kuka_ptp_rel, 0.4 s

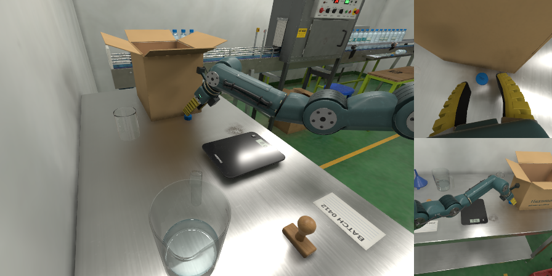R joints 58 8 52 43 -4 -65 6, 259 -554 48, 28 -55 -79, -90 -44 0, 56. Torso joints 342. Base. Camera 542 101 395, -39 -73 -56, -89 45 4

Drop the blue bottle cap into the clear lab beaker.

PTP_REL {A1 3.03, A2 -3.98, A3 2.27, A4 3.10, A5 2.11, A6 -1.31, A7 -3.30}
GRIP(54.8)
SET_base({forward 29.2, left -0.1, turn_left 0.00})
